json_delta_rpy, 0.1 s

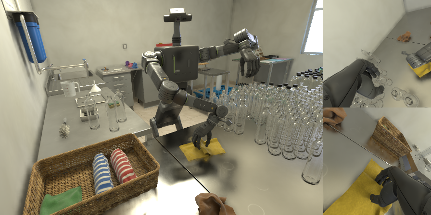R 461 -103 25, 0 -1 -100, -9 -100 1, 37, tips 15 21 125, 21 73 126, 4 73 125, -13 74 122, -27 76 109. L 442 182 393, 0 0 -100, -96 27 0, 31, tips 15 -24 125, 21 -70 126, 4 -70 126, -13 -71 121, -28 -73 109. Base. Camera 1111 -641 604, -84 38 -38, 43 90 -4

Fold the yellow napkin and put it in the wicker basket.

{"right": {"position": {"x": 0.1, "y": 0.2, "z": -2.4}}}
